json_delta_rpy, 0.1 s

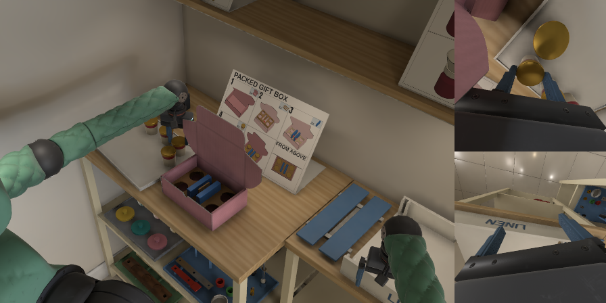R 598 -673 136, 0 0 -100, -1 100 0, 110. L 1030 107 69, -1 0 -100, -11 99 0, 54. Base. Camera -239 -563 1225, 71 27 -65, 36 -93 0

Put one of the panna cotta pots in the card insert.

{"right": {"position": {"x": 0.3, "y": -0.1, "z": -0.3}}, "left": {"position": {"x": 0.2, "y": -0.3, "z": 10.2}, "grip": 0.40}}
